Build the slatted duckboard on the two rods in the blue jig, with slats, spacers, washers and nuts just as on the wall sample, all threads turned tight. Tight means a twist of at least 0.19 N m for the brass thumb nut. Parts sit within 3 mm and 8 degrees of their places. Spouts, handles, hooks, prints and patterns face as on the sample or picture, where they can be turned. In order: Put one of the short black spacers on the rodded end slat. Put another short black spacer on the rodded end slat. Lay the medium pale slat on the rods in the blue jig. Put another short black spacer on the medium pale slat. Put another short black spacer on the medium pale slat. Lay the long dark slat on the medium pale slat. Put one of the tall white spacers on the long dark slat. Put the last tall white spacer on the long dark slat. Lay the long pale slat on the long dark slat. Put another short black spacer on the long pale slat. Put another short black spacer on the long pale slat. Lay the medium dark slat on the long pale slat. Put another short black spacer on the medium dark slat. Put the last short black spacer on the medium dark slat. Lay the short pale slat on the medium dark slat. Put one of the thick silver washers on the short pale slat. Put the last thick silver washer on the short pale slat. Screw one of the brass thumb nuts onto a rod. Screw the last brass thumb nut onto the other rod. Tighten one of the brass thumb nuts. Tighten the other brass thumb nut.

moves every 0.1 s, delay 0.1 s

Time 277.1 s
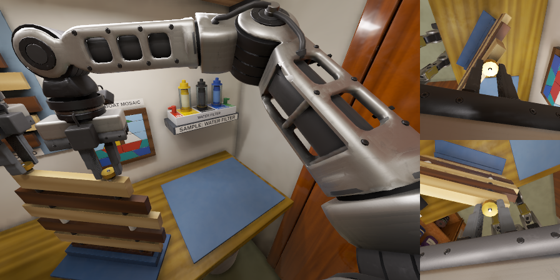C528 R451553308500600500598500517024e523494314 L401553313500600500496500600024e401510242 E468529

R500500500500556500500 L500501500500556500500
R500500500500556500500e500487489 L500501500500557500500
R500500500500556500500 L500501500500557500500
R500500500500556500500e499487486 L500501500500556500500
R500500500500555500500 L500501500500555500500
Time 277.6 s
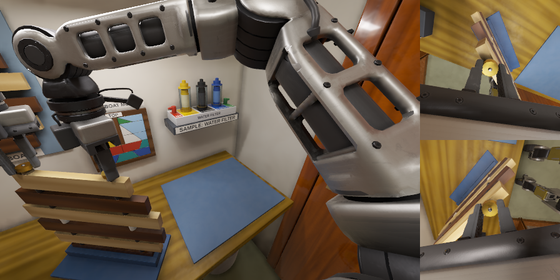C528 R451553308500600500565500424024e522487307 L401553313500600500584500554024e400513242 E468529

R500500500500538500500 L500501500500538500500
R500500500500516500500
L501500500500503500500
hold
R500500500500499500510 L501500500500500500510
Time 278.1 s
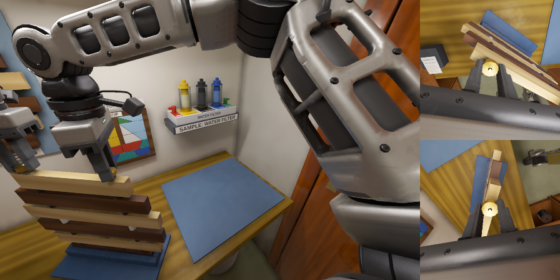C528 R451553308500600500535500406024e522485305 L401553312500600500598500522024e400513242 E468529

hold
hold
hold
R500500500500499500500 L499500501500498500500
R500500500500481500500 L499500501500481500500e502495500
R500500500500459500500e502508509 L500500500500459500500
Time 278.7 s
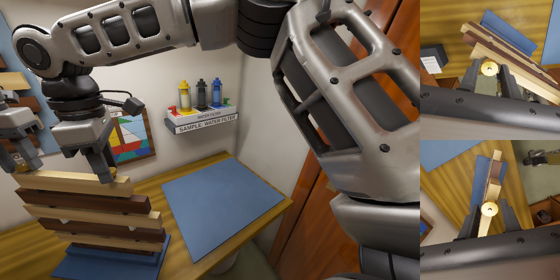C528 R451553308500600500539500408034e522486306 L401553313500600500597500526034e401513242 E468529

R500500501500447500500 L500500500500447500500
R500500500500444500500e502512512 L500500500500444500500
R500500500500444500500 L500500500500443500500
R500500500500444500500 L500500500500443500500
R500500500500444500500e500512510 L500500500500444500500
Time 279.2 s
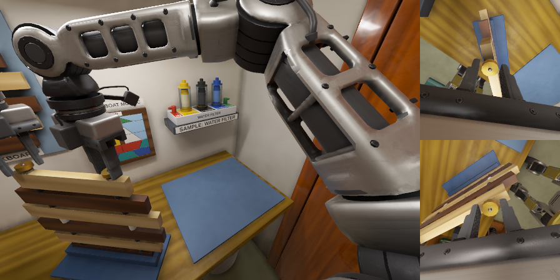C528 R451553308500600500598500482034e523493313 L401553313500600500532500595034e401511242 E468529

R500500501500444500500 L500500500500444500500
R500500500500444500500e499511508 L500500499500444500500
R500501500500444500500 L500500500500444500500
R500500500500444500500e499510506 L500500500500443500500
R500500500500444499500 L500500500500443500500e503493499
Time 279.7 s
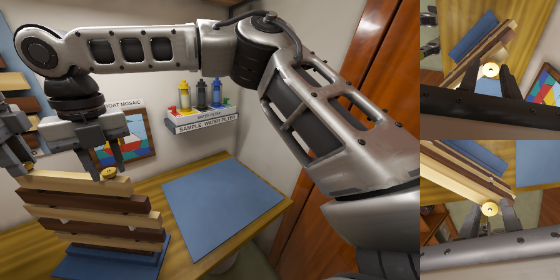C528 R451553308500600500565501576034e523499317 L401553313500600500434500575034e402509241 E468529

R500500500501444500500 L500500500500444500500
R500501499500443500500 L500500500500444500500
R500500500500443500500e499509505 L500500500500444500500
R500500500500444500500 L500500500500444500500
R501500500501444500500 L500500500500444500500
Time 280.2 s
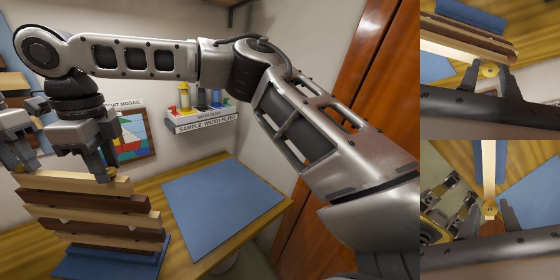C528 R451553308500600500467500594034e522505320 L401553313500600500402500481034e403506241 E468529

R500501500500444500500e498510504 L500500500500443500500
R500500500500444500500 L500500500500443500500
R500500500500444500500e498507502 L500500500499444500500
R500500500500443500500 L500500500499444500500e506492501
R500500500500443500500 L500499500500444500500
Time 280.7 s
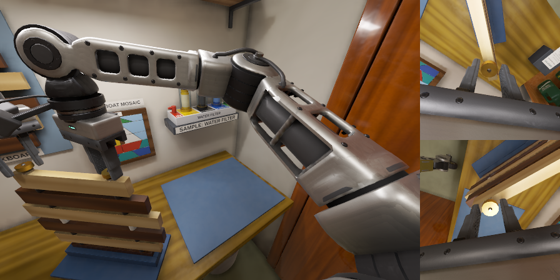C528 R451553308500600500402500520034e521509322 L401553313500600500468500405034e405503241 E468529

R500500499500444500500 L500500500500444500500
R500501499501444500500e498508502 L500500500500444500500
R500500500500444500500 L500500500500443500500
R500500500500444500500e498506501 L500500500500443500500
R499500500500444500500 L500500500500444500500
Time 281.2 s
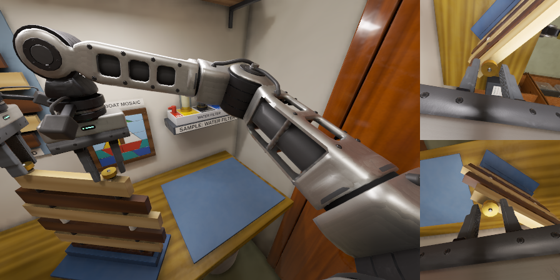C528 R451553308500600500434500425034e520514323 L401553313500600500566500425034e407500241 E468529

R500500500500445500500 L500500500500446500500
R500500500500462500500 L500500500500463500500
R500500500500484500500e501499500 L500500500500484500500
R500500500 L500500500
R500500501500500500466 L500500500500500500466
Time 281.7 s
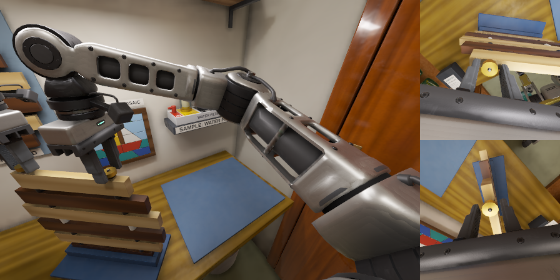C528 R451553308500600500494500400034e519516323 L401553313500600500598500480034e408498241 E468529

hold
hold
hold
hold
hold
R500500500500502500500 L501500500499502500500
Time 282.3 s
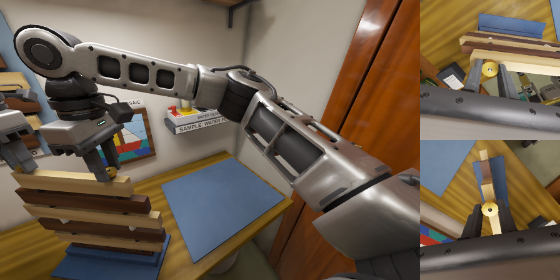C528 R451553308500600500494500400026e519516323 L401553313500600500598500480026e408498241 E468529

R500500500500519500500 L501500500499519500500
R500500500500541500500 L501500500500541500500
R500500500500553500500e502492498 L501500499500553499500e496503499
R500500500500556500500 L501500499500556500500
R500500500500556500500 L501500500500557500500
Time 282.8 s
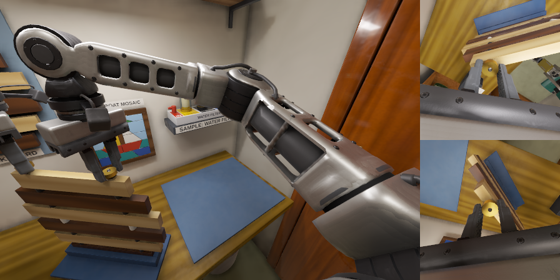C528 R451553308500600500438500422026e520513323 L401553313500600500570500428026e407500241 E468529

R500500501500556500500e502492498 L501500500500557500500
R500500501500557500500 L501500500500557500500
R500500500500557500500 L501500499500557500500
R500500500500556500500e502491497 L501500499500557500500
R500500501500556500500 L501500499500557500500
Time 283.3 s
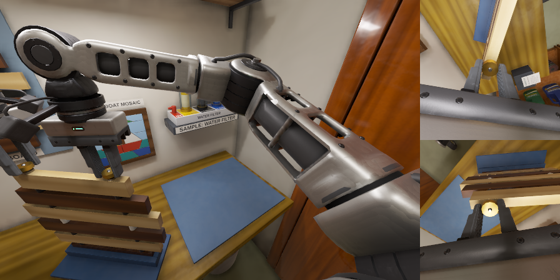C528 R451553308500600500401500514026e521509322 L401553313500600500473500404026e404503241 E468529

R500500501500557500500 L501500499499557500500
R500500501500557500500e502490496 L501500499499557500500
R501500501500556500500 L501500499499557500500
R500500500500556500500 L501500499499557500500
R500500501500556499500e501489495 L501500499500557500500e498502500
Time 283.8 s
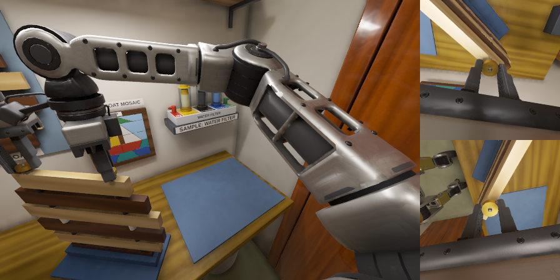C528 R451553308500600500463500593026e522505320 L401553313500600500403500475026e403507241 E468529

R500500500500556500500 L501500499500557500500
R500500500500557500500 L501500498500557500500
R501500500500557500500e501488493 L501500499499557500500
R501500501500556500500 L501500499499557500500
R500500501500556500500 L500500499500557500500
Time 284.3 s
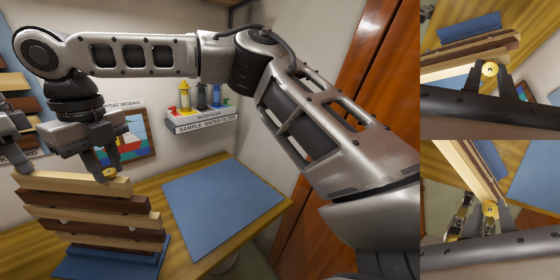C528 R451553308500600500562500579026e523499317 L401553313500600500430500572026e402509241 E468529

R500500500500556500500e501488492 L500500499500556500500
R500500501500556500500 L500500499500556500500
R500500500500556500500e501486490 L500500499500557500500
R500500500500557500500 L500500500500557500500
R500500500500557500500 L500500500500556500500
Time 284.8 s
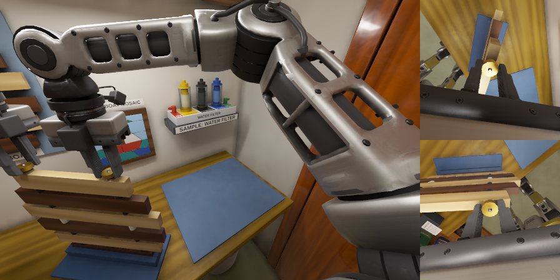C528 R451553308500600500599500486026e523492312 L401553313500600500527500596026e401512242 E468529

R500500500500556500500e499487488 L500500500500556500500e500501500
R500500500500556500500 L500500500500556500500
R500499500500555500500e498487485 L500500500500555500500
R500499500500537500500 L500500500500538500500
R500499500500515500500 L501500500500516500500
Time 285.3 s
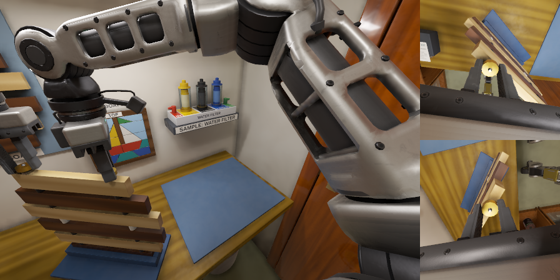C528 R451553308500600500541500409026e522486306 L401553313500600500596500529026e400513242 E468529

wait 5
R500498499
hold
hold
R500498499500500500510 L501500500500500500510
R500498499500500500509 L501500500500500500509
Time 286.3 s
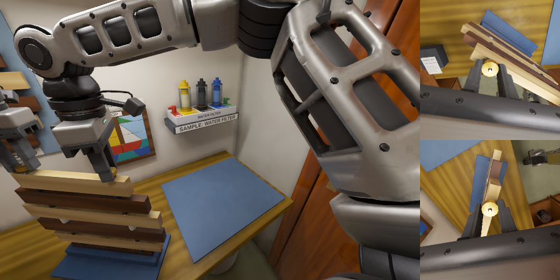C528 R451553308500600500536500407026e523486305 L401553313500600500597500522027e400513242 E468529

hold
hold
R500501501500492499500 L499500500500491500500
R500501500500470499500 L499500500500470500500
R500501500500452500500e502510512 L500500500500452500500
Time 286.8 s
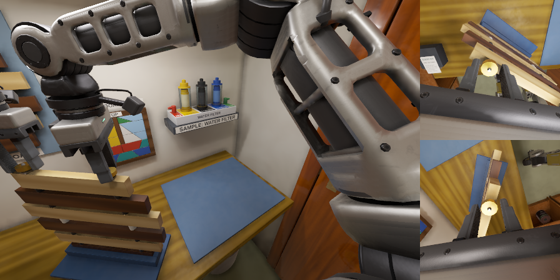C528 R451553308500600500545500411035e522487307 L401553313500600500595500532035e400513242 E468529

R501501500500445500500 L500500500500444500500
R501500500500444500500 L500500500500443500500
R500500500500444500500e501512511 L500500500500444500500
R500500501500444500500 L500500500500444500500
R500500500500443500500e500511508 L500500500500444500500e502493498
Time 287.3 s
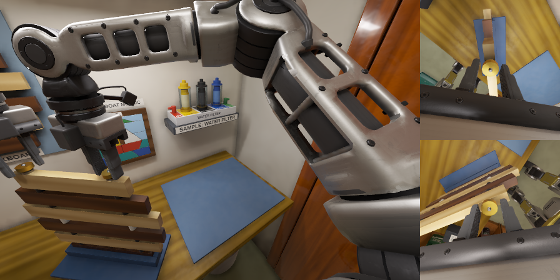C528 R451553308500600500600500492035e523494313 L401553313500600500522500598035e401511242 E468529

R500500500500443500500 L500500500500443500500
R500500500500444500500 L500499500500443500500
R500501500500444500500e499511507 L500500500500444500500
R500500500500444500500 L500500500500444500500
R500500500500444500500 L500500500500444500500
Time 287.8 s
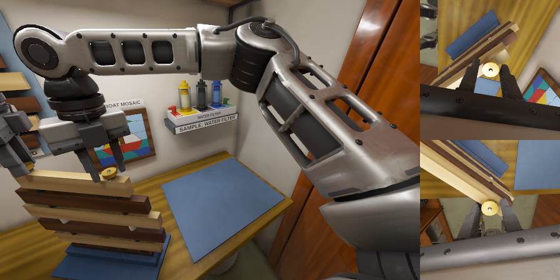C528 R451553308500600500557500582035e523500318 L401553313500600500426500568035e402509241 E468529

R500500500500444500500e498510505 L500500500500444500500
R500500500501444500500 L500500500500444500500
R500500500501444500500 L500500500500443500500
R500501500500444499500e497509504 L500500500500443500500e504492499
R500500500500444499500 L500500500500444500500
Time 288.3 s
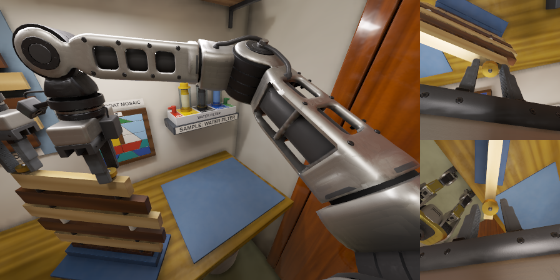C528 R451553308500600500458500591035e522506320 L401553313500600500405500470035e403506241 E468529

R500500499500443500500 L500499500500444500500
R500501500500443500500e499508503 L500500500499444500500
R500500501500444500500 L500500500499444500500
R500500500500444500500 L500500500500444500500
R500500499500444500500e498507502 L500500500500443500500
